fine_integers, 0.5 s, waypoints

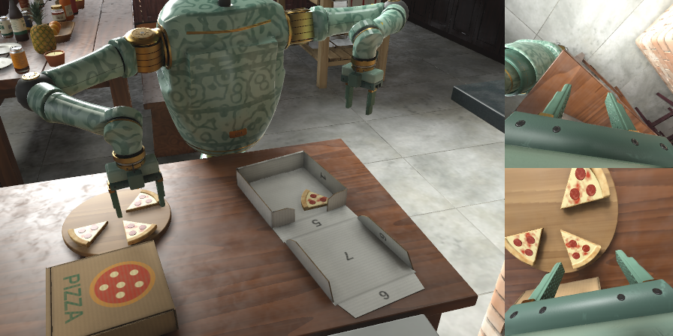R 455 -371 87, 0 1 -100, 4 100 1, 89. L 348 312 154, -1 1 -100, 94 34 -1, 60. Base. Camera 1359 -466 718, -78 33 -53, 41 91 -3
45520,-37105,8655,-658,-31400,-206,8947,34836,31249,15429,-17938,-25616,-30,5983,0,0,0

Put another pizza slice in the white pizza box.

45417,-37536,8479,-705,-31397,-157,8947,34880,31281,15355,-17938,-25611,-33,5983,-14,25,8
